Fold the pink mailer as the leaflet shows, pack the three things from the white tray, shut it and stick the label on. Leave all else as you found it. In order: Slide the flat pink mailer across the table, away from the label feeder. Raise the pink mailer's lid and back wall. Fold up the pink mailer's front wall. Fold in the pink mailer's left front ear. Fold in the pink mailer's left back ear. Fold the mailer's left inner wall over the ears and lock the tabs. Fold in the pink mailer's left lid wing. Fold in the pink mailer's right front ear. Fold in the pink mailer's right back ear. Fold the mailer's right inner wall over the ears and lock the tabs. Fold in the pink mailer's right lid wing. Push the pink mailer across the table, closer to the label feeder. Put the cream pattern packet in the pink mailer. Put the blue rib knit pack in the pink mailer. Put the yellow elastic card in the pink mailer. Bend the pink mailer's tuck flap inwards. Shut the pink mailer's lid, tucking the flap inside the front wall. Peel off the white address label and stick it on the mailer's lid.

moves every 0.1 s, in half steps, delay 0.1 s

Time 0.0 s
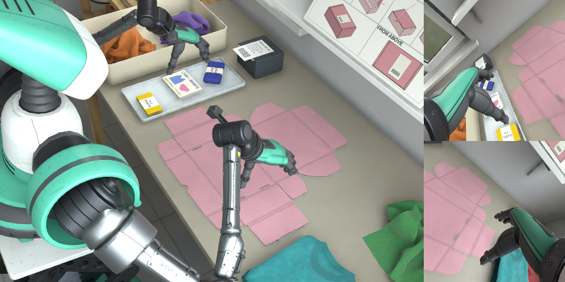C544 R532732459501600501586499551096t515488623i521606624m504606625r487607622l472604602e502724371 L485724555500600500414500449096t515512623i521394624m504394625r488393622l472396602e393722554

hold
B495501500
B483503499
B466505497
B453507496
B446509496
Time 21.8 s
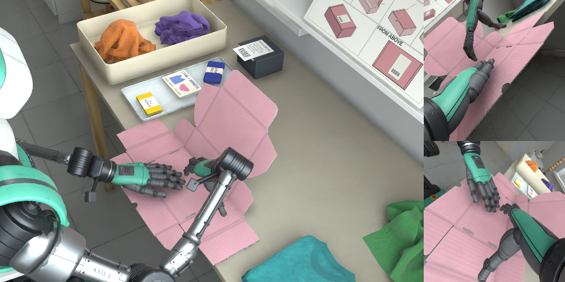C544 R498764469502600498446503584096t515464607i521630607m504631608r487631604l470624585e469734384 L459781480531595505406532489024t555396574i527359600m505354610r482356598l460377585e343748510

R496522497500498500500 L433468489491514500500m500508506r500499498e448456544
R496522497 L427482490489520494500i500498497m500492494r500500499e433434560
R497526499 L430492491485526492500m500487490r500501500e433420565
R498528501 L434496491482530491500i500499499m500486488r500501500
R500532500 L434498491481530491500m500491491r500497496
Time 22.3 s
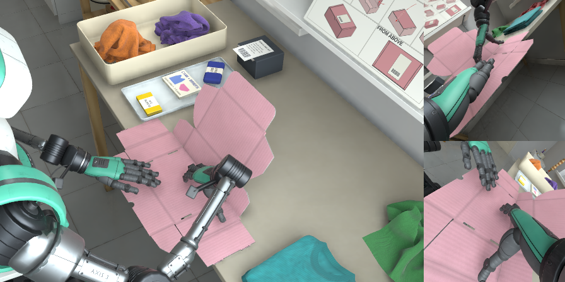C544 R497770469501600498445503583096t515464607i521630607m504631608r487631604l470624585e467735383 L442775477535593491406535502025t555396574i526357597m504354610r483359603l460377585e329736521

R501528502 L433500489481528491500m500495494
R500526500 L433504485480526494500
Rm499498503 L435506484478526499500
Rm499496504 L440510484477526502500
Ri500498500 L441514483475524503500
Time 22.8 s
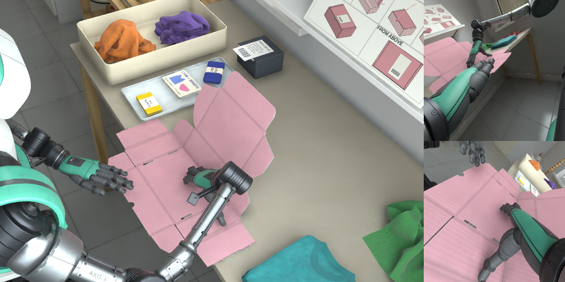C544 R497772469501600501445499583096t515463606i521631607m505633605r487631604l470624585e466736383 L425775472534588466411541517029t555396574i527356597m504347602r483358602l460377585e319714532

Rm499496505 L443518482474524506500
Rm498495505 L448516483475522507500
Ri499499501m498495506 L469510490485514505500
Rm498494506 L489504496493506503500
Rt499501500
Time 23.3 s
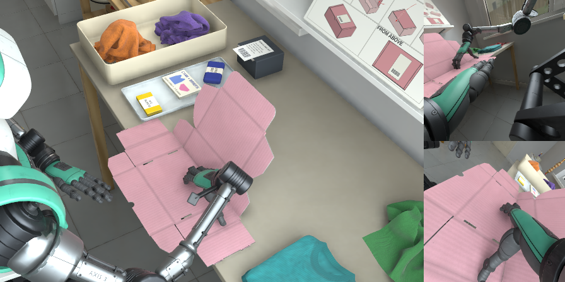C544 R497772469501600502445499583096t515463606i521630606m505632606r487631604l470624585e466737383 L412778467524581446413542524029t555396574i527356597m504347602r483358602l460377585e321705538

Rm498494506 L502502504
Rm498493506
Rm497493506 L502502504498500501500
Rt500502501 L497516508487504506500
Rt500502502i500501500m497493506 L494532516475508514500
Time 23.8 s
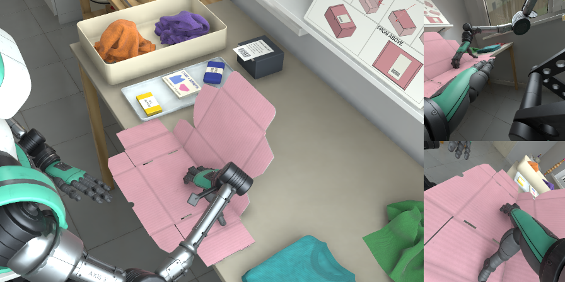C544 R497772469500600503445498583096t515463605i521629607m505632607r487631604l470624585e466737383 L412779468523580445413542524029t555396574i527356597m504347602r483358602l460377585e322705539

Rm497492506 L499546516471508518500
L504552509469502519500
L514548502470494516500
Rt500502502m497491506 L525538502475488514500
L548520513481486511500
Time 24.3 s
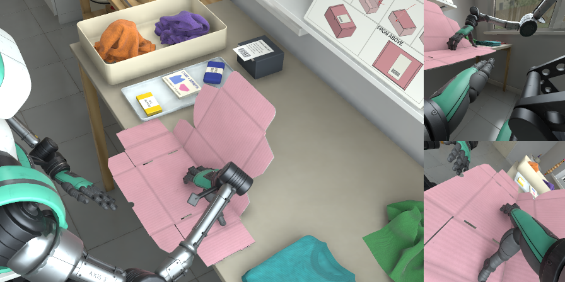C544 R497772469500600503445498583096t515463606i521630607m504632607r487631604l470624584e466737383 L413790469512565425407535515029t555396574i527356597m504347602r483358602l460377585e328713539

L565502525486486509500
L553474524493490503500
Rm497490506 L528452513496496502500
R499522498m497490507 L512438501489498505500
L511432490480498509500
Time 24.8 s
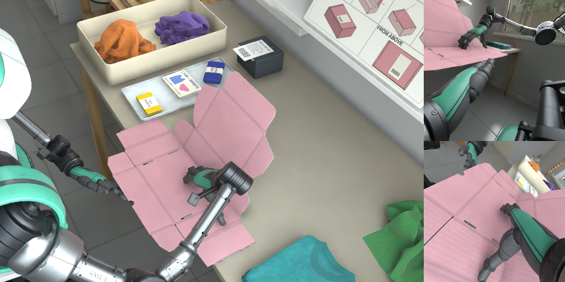C544 R497772469500600503444498583096t515463606i521630607m504632607r487631604l470624584e466737383 L423784473515559421405531505028t555396574i526359599m504347602r483358602l460377585e332717539

L518432483478500510500
Rm498490507 L528434480481500507500m500500501
Rt500503502 L537436489492502502500i503496495
Rm498489507 L543438498501504497500i502496495m502498499
L554446506514504493500i501499499m504498497
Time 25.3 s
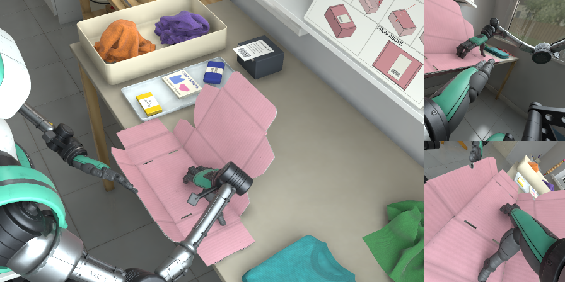C544 R497772469500600503445498583096t515463606i521630607m504632608r487631604l470624584e466737383 L428768469512549414403524501027t555396574i527357597m500352608r483358602l460377585e334712542

Rt500503503 L558462510523502492500i499500500m505495495
Rm498488507 L554478517531502490500i499501501m505494493
L549490524536502487500m504493491r500494492
Rm501488507 L542502529538504487500m501495494r500493491l501500500
L536510530538506487500m500497496r500494491l500498498
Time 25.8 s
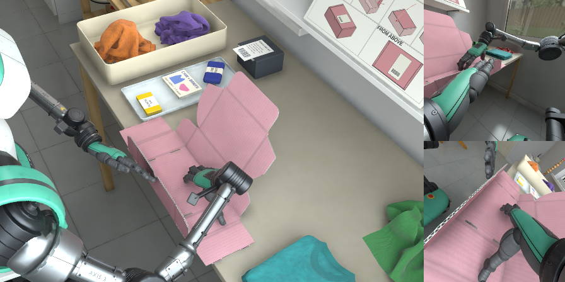C544 R497772470500600503445498584096t515463606i521630607m501632608r487631604l470624584e466737383 L439762472513564424404528508028t555396574i527357597m505349605r483360603l460380589e343706548

R500522496490500498500m502487507 L532518531537506485500m498497497r500495492l499497497
Rm503487507 L531524532537504485500r500500499
L530530530533504487500l497496495
Rm504487507 L527532529530504488500m500499498l496497495
Rm504486507 L523532527525504493500m500500499r499497495l495496494
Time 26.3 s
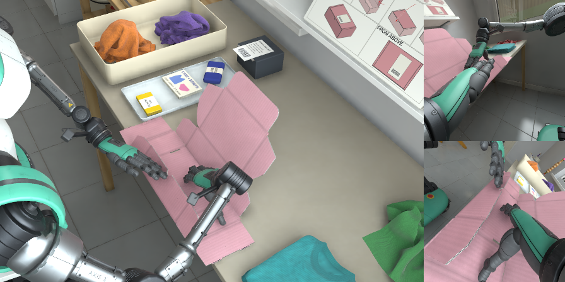C544 R497772470501600503445498584096t515464606i521630607m501632608r487631604l470624584e466737383 L446767479518583447409534522030t555396574i527357597m504346602r483359602l463379589e354698551

Rt501503503m505486507 L520526524522502494500m500501500
L514518516l494497494
L509508509r499496495l493497494
Rm506485506 L501490497488498508500r498496494l492497493
Rm506485507 L491474486475494512500r498496494l492497493
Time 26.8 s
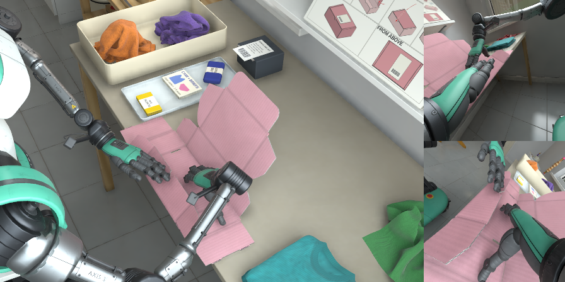C544 R497772470501600503446498584096t515464606i521630607m502632608r487631604l470624584e466737383 L449772483522588459411536529029t555396574i527357597m504347602r484358601l465378586e360695552

R497522495t500503502 L481468478467494515500r498497495l492498493
Rm506485507 L476470478467494513500r500501500l493497493
Rm506484507 L476478478467496513500l494498493
L476486478465496514500r501501500l496500497
L476488478465496514500r500495494l498501500
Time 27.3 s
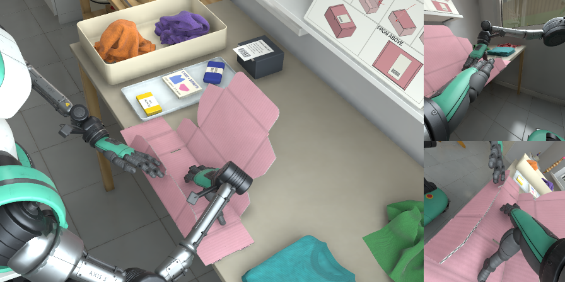C544 R497772470501600503446498584096t515463606i521630607m504631607r487631604l470624584e466737383 L444764476516576437407532516029t555396574i527357597m504347602r483360604l456373577e349701550

Rm505485508 L472494478466494512500l499502502e457536478
L461502474466496512500l499502503
Rm503486508 L450512473467498509500l500502503
L437516474472498506500l500501503
Rm501487507 L426516479478498506500r500501500l504501504
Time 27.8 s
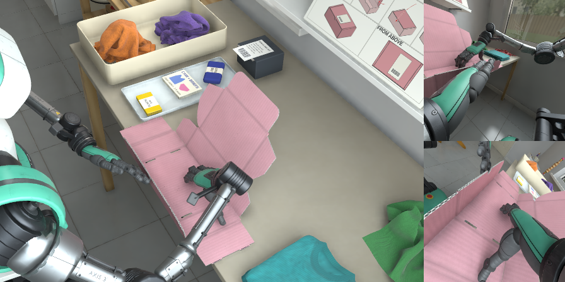C544 R497772470500600503446498584096t515464606i521630607m506629608r487631604l470624584e466737383 L433763469512555418404527504029t555396574i527357597m504347602r483358601l455376580e339709545

Rm501488507 L430502491488500503500r500497496l505501504
Rt499503502 L443486505
Rm501489507 L468486508l502501502
Rm500489508
L500500500r499497496
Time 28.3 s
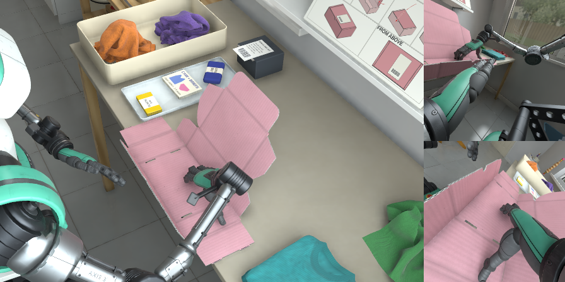C544 R497772470500600503446498584096t515464606i521630607m506629608r487631604l470624584e466737383 L419762468512550414403526502029t555396574i527357597m504347602r483358601l460377585e328702543

Rt500502502m500489507
Rm500490507 Lr500501500
Lr500497496
Rm499490507
Rm499491506 L504502503
L504502505
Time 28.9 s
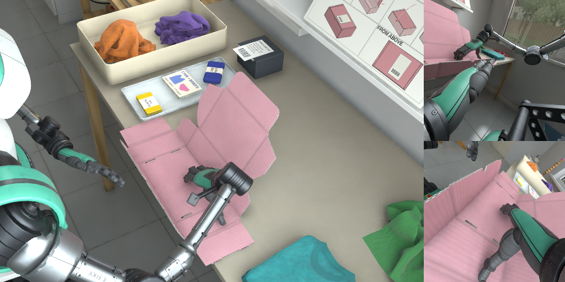C544 R497772470500600503445497584096t515464606i521630607m505629609r487631604l470624584e466737383 L419762467512550414403526502029t555396574i527357597m504347602r483359602l460377585e328702543

Rt500501501
hold
Rm499492505
hold
R496524491488498497500m499493505 L491494518500506500500r500501500
R489524481488494497500m499493505 L476486547504514498500r499497496
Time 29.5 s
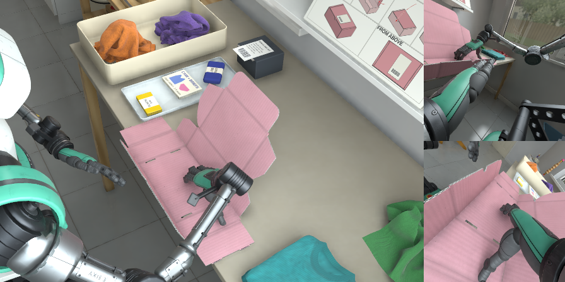C544 R497772470500600503445497584096t515464606i521630607m504629609r487631604l470624584e466737383 L419762468511550414403526502029t555396574i527357597m504347602r483358601l460377585e328703543

R484524476489492496500m500493505 L462478569505520497500
Rt502501501 L455476574506524495500
Rt503501501 L455476574506526495500r500496495
Rt504501501m504491505 L457476573505526496500
Rm505490505 L457476573505524497500
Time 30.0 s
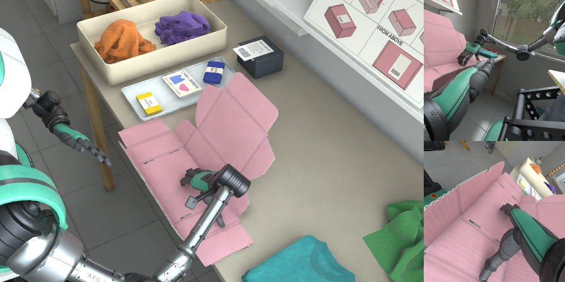C544 R496772467501600503443498582096t513464606i521630607m499632608r486631604l470624584e465737380 L408756486497554416407529521029t555396574i527357597m504347602r483358601l460377585e328685546

Rt505501501 L455476574505524497500
Rt505500501m506490506 L465482558505520497500
Rt506500501 L483490530
Rm507489507 L496498506
Lr500501500
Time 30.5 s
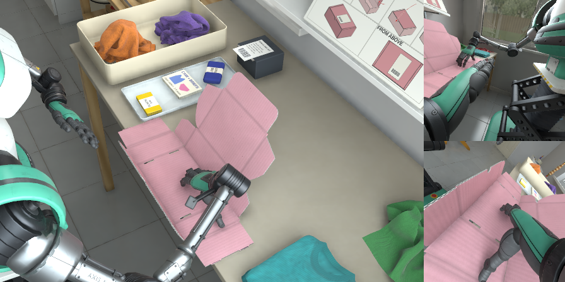C544 R496772467501600503443499582096t514464606i521630607m499632607r487631604l470624584e465737380 L399752499487558419412530536029t555396574i526357597m504347602r483358601l460377585e328675545

Rm508488507 Lr499497496
Rt505501500m509488507
hold
Rm509487507 L501500497r500496495
Rm509487507
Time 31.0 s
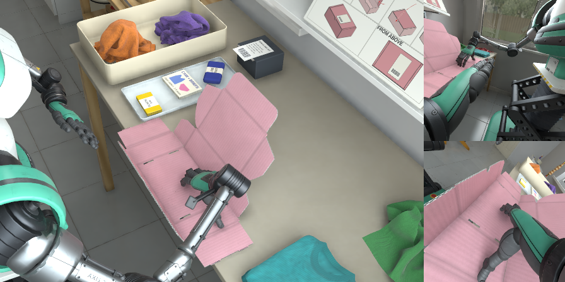C544 R496772467501600503443498582096t516464606i521630607m502632607r487631604l470624584e465737380 L399752499486557419412530536029t555396574i526357597m504347602r482358601l460377585e328675545

Rm509487507
R496522491490496498500t501501501m506487507
hold
Rt500500501m505486508 Lt501500500r499496495
Rt499500500m504486508 Lt511507504i499505506m500502503
Lt523532521i497515516m500513512r501502502l501501502
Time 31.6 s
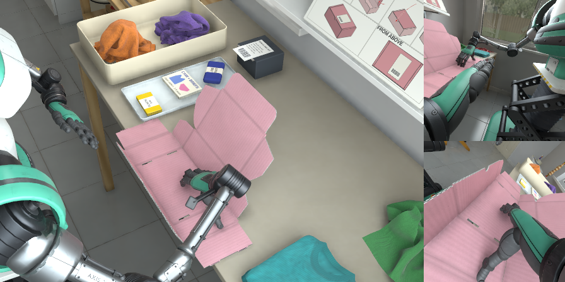C544 R495772467501600503443498582096t518463606i521630607m506631607r487631604l470624584e465737380 L399752499486557419412530536029t555396574i526357597m504347602r483358601l460377585e328675545

R497522493t498501500 Lt514562539i496524521m500522517r503516513l503503504
Rm504486508 Lt481586546i496531521m500537518r504524517l507509510
Rt498501501m503486508 Lt443588532m500532512r504527515l510516514
Lt445561514i498515507m500524507l508512511
Rt498500500m503485508 Lt468529501r501509503
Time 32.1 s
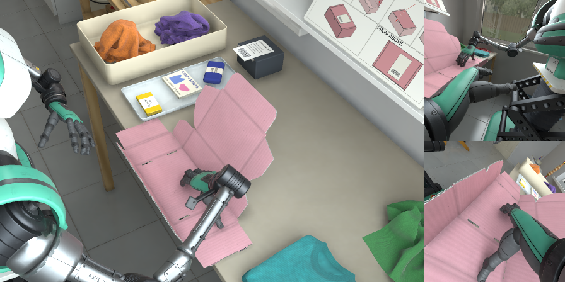C544 R495772467500600503443498582096t516463605i521630607m506631607r487631604l470624584e465737380 L399752499486557419412530536079t553480624i522388622m504383623r486381618l467385594e328675545

Rm503485508 Lt491513497r500506501l502503503
Rt498501500 Lt494505498l501503502
Rm502485508
Rt498501500
L508500498501498497500
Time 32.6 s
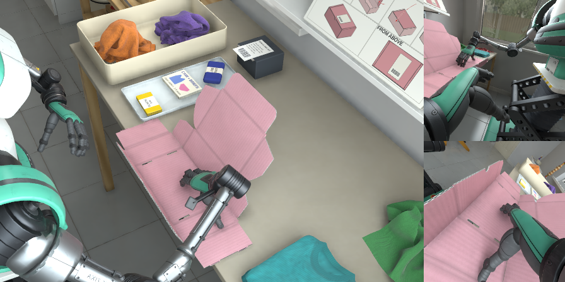C544 R495772467500600503443498582096t515463605i521630607m505631608r487631604l470624584e465737380 L399752499486557419412530536096t517512623i521394624m504393626r487393621l471395602e328675545

L525498493500496491500
Rt498500500 L549498486501490484500
L572494479502484477500
Rm502484508 L593488476502478471500
L610480475503470463500
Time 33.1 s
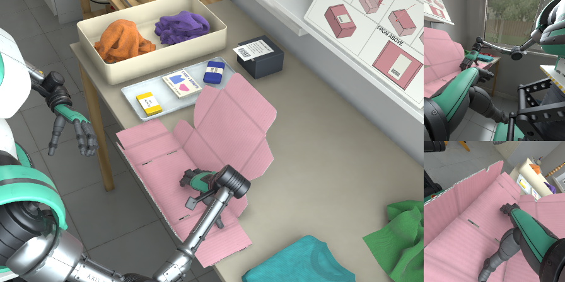C544 R495772467500600503443498582096t515463605i521630607m504631608r487631604l470624584e465737380 L408751496498559419413539531096t515512623i521394624m504393626r487393621l472396602e328680546

L621472481505462463500
Rm502484509 L628462491505454464500e500580491
L628456504505448469500e495594480
L623454526506438475500
L607452545506436484500
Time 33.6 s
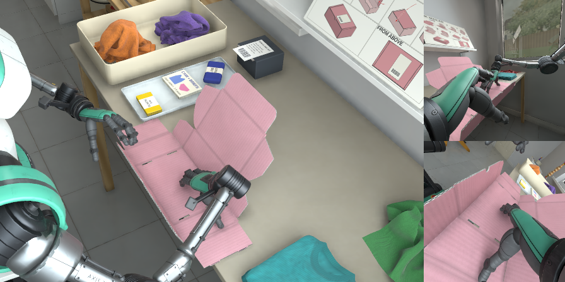C544 R495772467500600503443497582096t515463605i521630607m504631608r487631604l470624584e465737380 L436745492535557426421561509096t515512623i521394624m504393626r487393621l472396602e329699544

L582464561505436496500
L555480574503440507500
L525496581500444520500e476592421
L496512581499452527500e473586409
L470528572496464535500e473578400
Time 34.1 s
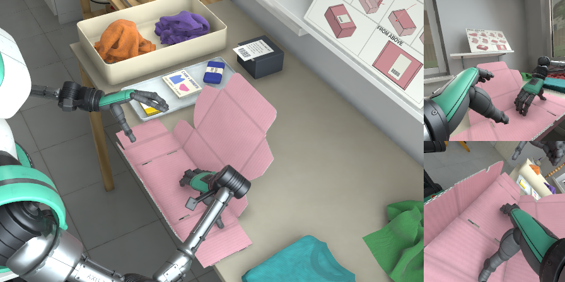C544 R495772467500600504443497582096t514463605i521630607m504631608r487631604l470624584e465737380 L459736509571558461430565469096t515512623i521394624m504393626r487393621l472396602e325723531

Rm502483508 L449538561495472537500e475564399
Rt499501501 L434544547494482538500e476552401
L424546531493490537500e479540404
L420542518492496535500e482528409
L422538508492500530500e484518419
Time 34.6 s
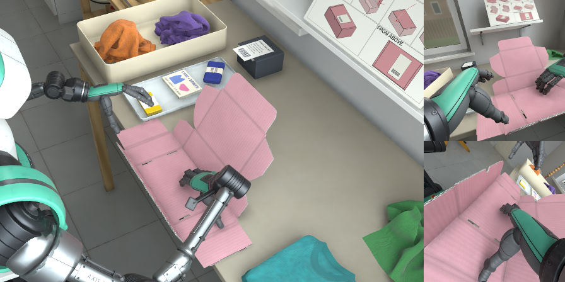C544 R495772467500600504443497582096t514463605i521630607m504631608r487631604l470624584e465737380 L445745523558577472423540450096t515512623i521394624m504393626r487393621l472396602e318738506

L428532501492504526500e487512431
L440526495493506519500e490508445
L455518493495506513500e492504460
Rm502483507 L469512495496504511500e494502474
Rt500500501 L486504498
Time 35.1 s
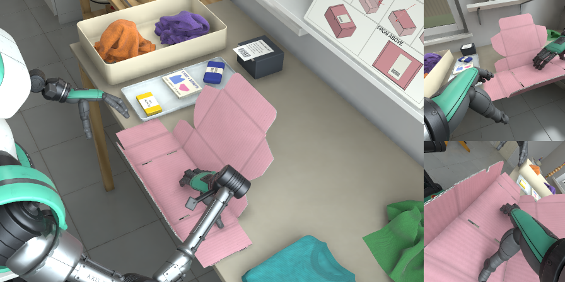C544 R495772467500600503442497582096t514463605i521630607m504631608r487631604l470624584e465737380 L429752523543584466417522449096t515512623i521394624m504393626r487393621l472396602e315741489

hold
L501502502
Rt499501500
Rt498501500m503484508
hold
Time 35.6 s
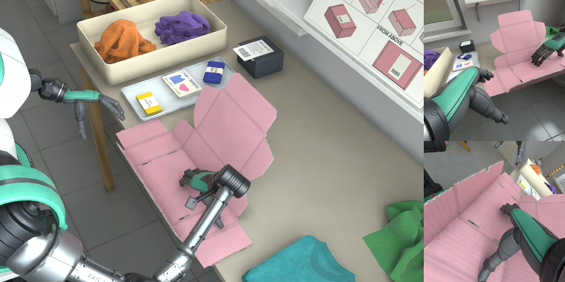C544 R495772467500600503442498582096t515463605i521630607m504630608r487631604l470624584e465737380 L425753522539585465415519450096t515512623i521394624m504393626r487393621l472396602e315741488

Rt499501500
L503500501
hold
hold
hold
hold
hold
Rt500501501
hold
Rm502483509
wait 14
Rm503483508
Rt500501500
Rt500501501
hold
hold
hold
hold
hold
hold
hold
Rm502483508
L515516484t500489502i500509502m500506500r500506500l501504502
L534542455t500483502i500515502m500512500r500512500l501508504
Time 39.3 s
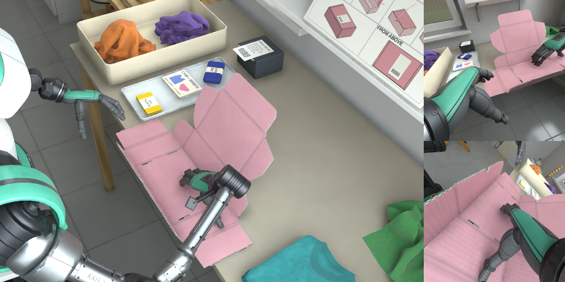C544 R495772467500600503442497582096t515463605i521630607m504631608r487631604l470624584e465737380 L425753522539585465415519450096t515512623i521394624m504393626r487393621l472396602e315741488

L551556439t500483501i500515501r500513500l501508504
L555552443500498500500t500488500i500510500m500511500r500512500l500505503
L551538463t500490500i500508500m500511500r500513500l500506503
L545524483t500487500i500510500m500512500r500513500l500510503
L545508506t500486500i500509500m500512500r500512500
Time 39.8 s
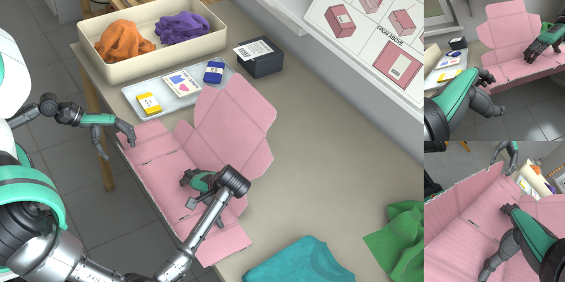C544 R495772467500600503442497582096t515463605i521630607m504630608r487631604l470624584e465737380 L438765510539585465415518450063t515491625i521414626m504411626r487413621l472406607e321745483

L548492526498498501500t500489500i500509500m500512500r500512500l500510501
L556480534495498504500t500492500i500511500m500512500r500511500l500512500e569530538
Rt500501501 L563478526494500507500t500499500i500506500m500507500r500505500l500512500
L569478505493502510500t500504500i500506500m500506500r500504500l500510500
L571480482495504513500t500497499i500503499m500500499r500505500
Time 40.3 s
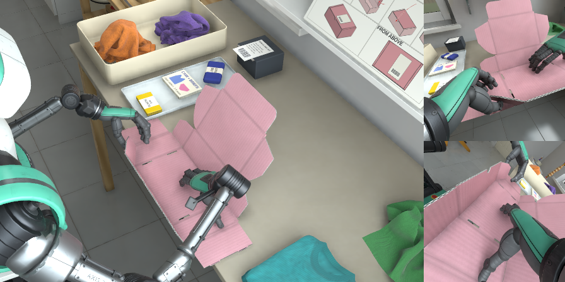C544 R495772467500600503442497582096t515463605i521630607m504630608r487631604l470624584e465737380 L451762515536585463415514449038t515481625i521428626m504427626r487428621l472424609e336752490

L565486460501504515500t502485497i500508498m500503499l500505500
L552494440508504518500t503470492i500514496m500506498r500501500l500501500
L532502427517504517500t504467489i500516495m500509498r500498500
L513510419525504515500t503479493i500510497
L502512433522504510500t499521506i500489503m500497501
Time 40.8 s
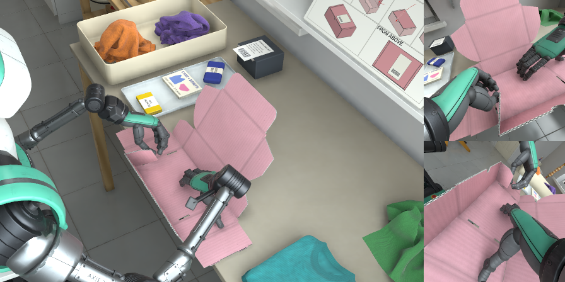C544 R495772467500600503442497582096t515463605i521630607m504630608r487631604l470624584e465737380 L463761502522592467412505453000t516453617i521443622m504435623r487431621l472429609e354755496

L500508462511504506500t499529509
L502500510497500499500t499532507
L506490559482496491500t500521503
L491490590476496487500
L469494603478496486500t500506500
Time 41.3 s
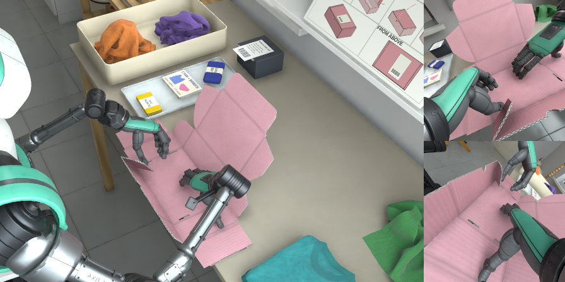C544 R495772467500600503442497582096t515463605i521630607m504630608r487631604l470624584e465737380 L463761502523592468412506453039t515485626i521431625m504431625r487430621l472429609e355755495

L464502603483498492500t500493499
L481510602489496501500t500488499
L514518601494496511500
L540528600495494518500e568486556
Rm503483509 L564528589497496517500t500497499e586482552
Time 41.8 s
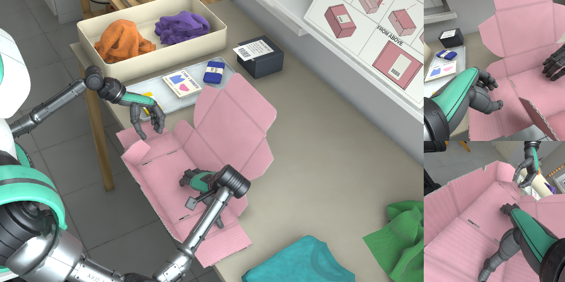C544 R495772467500600503442497582096t515463605i521630607m504630608r487631604l470624584e465737380 L460762528524588458414500450032t515478625i521431625m504431625r487430621l472429609e352752505

L582526572499496512500e593478543
L585520531
L574514474
L537502443
L493484448r500496502
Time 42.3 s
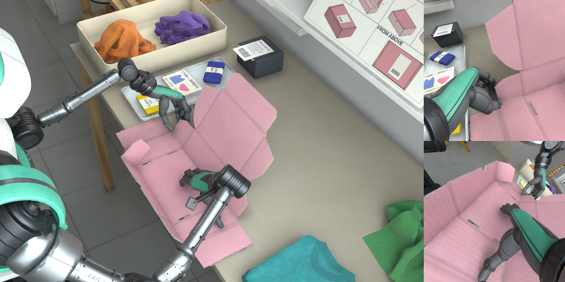C544 R495772467500600504442497582096t515463605i521630607m504631608r487631604l470624584e465737380 L477766536519588457415494448029t515476624i521431625m504431625r488433620l472429609e372748513

Rm503483508 L463470458502496499500
L458460458503490496500r500499500
L472464445506486495500
Rm502483508 L494470430512482492500i501501500r500501500
L513482423517480490500i501502500
